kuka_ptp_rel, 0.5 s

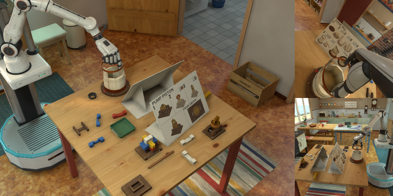R joints -53 21 97 -52 43 54, 533 487 218, 2 -1 -100, 97 26 1, 73, tips 22 1 178, 22 129 180, 9 62 105, -14 57 94, -30 55 85. Torso joints 535. Base. Camera 2011 -389 1464, -58 46 -68, 62 78 0

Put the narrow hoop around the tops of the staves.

GRIP(123.3)
SET_index({index_x 1.1, index_y 4.9, index_z -3.2})
